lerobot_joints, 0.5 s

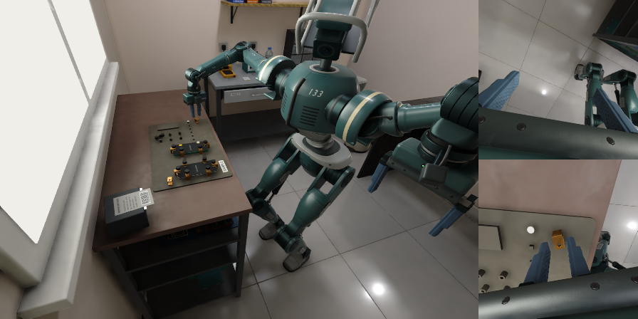R joints 56 102 -71 106 -87 74 90, 305 -535 57, 1 0 -100, -100 -8 -1, 26. L joints 21 123 -7 104 124 -97 8, 304 464 318, 0 0 -100, 0 -100 0, 110. Torso joints 318. Base. Camera 736 529 649, -44 -64 -62, -84 54 4
{"right_j1.pos": 56.2, "right_j2.pos": 102.3, "right_j3.pos": -71.3, "right_j4.pos": 105.5, "right_j5.pos": -87.0, "right_j6.pos": 73.8, "right_j7.pos": 89.6, "right_grip.pos": 23, "left_j1.pos": 20.8, "left_j2.pos": 123.0, "left_j3.pos": -6.7, "left_j4.pos": 104.1, "left_j5.pos": 124.2, "left_j6.pos": -97.5, "left_j7.pos": 8.2, "left_grip.pos": 100, "t1.pos": 318.3, "forward.pos": 0.0, "left.pos": 0.0, "turn_left.pos": 0.0}

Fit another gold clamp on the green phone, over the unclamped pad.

{"right_j1.pos": 54.7, "right_j2.pos": 101.2, "right_j3.pos": -73.1, "right_j4.pos": 104.9, "right_j5.pos": -88.0, "right_j6.pos": 70.8, "right_j7.pos": 90.0, "right_grip.pos": 23, "left_j1.pos": 20.9, "left_j2.pos": 123.0, "left_j3.pos": -6.7, "left_j4.pos": 104.1, "left_j5.pos": 124.2, "left_j6.pos": -97.5, "left_j7.pos": 8.2, "left_grip.pos": 100, "t1.pos": 318.3, "forward.pos": -0.1, "left.pos": -0.1, "turn_left.pos": 0.0}
